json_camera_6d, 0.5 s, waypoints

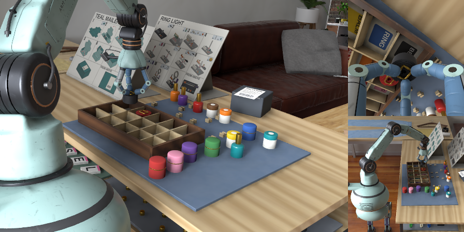R -139 -74 1371, -4 94 35, 68 -23 70, 21, tips 0 -19 132, 16 9 132, -16 9 133. Base. Camera 518, 6 -93 -36
{"arm": {"position": [-0.139, -0.074, 1.371], "rotation": [-0.733, -0.267, 0.626, 0.679, -0.232, 0.697], "gripper": 0.021, "thumb": [0.000, -0.019, 0.132], "index": [0.016, 0.009, 0.132], "middle": [-0.016, 0.009, 0.133]}, "base": [0.000, 0.000, 0.000]}

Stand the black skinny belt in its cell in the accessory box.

{"arm": {"position": [-0.146, -0.070, 1.374], "rotation": [-0.709, -0.276, 0.649, 0.704, -0.220, 0.676], "gripper": 0.006, "thumb": [0.000, -0.014, 0.129], "index": [0.009, 0.005, 0.127], "middle": [-0.006, 0.004, 0.127]}, "base": [0.000, 0.000, 0.000]}
